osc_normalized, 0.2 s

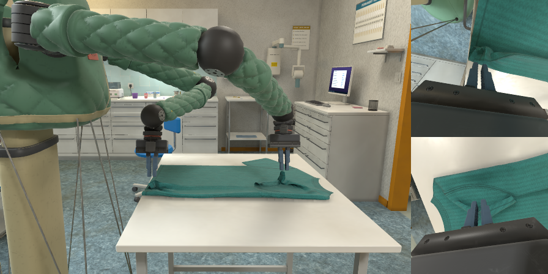R 853 -81 890, 0 -30 -95, -100 0 0, 9. L 369 -108 874, 0 -27 -96, 100 -1 0, 9. Base. Camera 561 -1175 1228, 0 98 -20, 100 0 0

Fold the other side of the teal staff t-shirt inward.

[0.005, -0.068, -0.178, 0.067, -0.010, 0.000, 0.79, 0.001, -0.047, -0.136, 0.086, 0.005, 0.002, 0.79, 0.000, 0.000, 0.000]
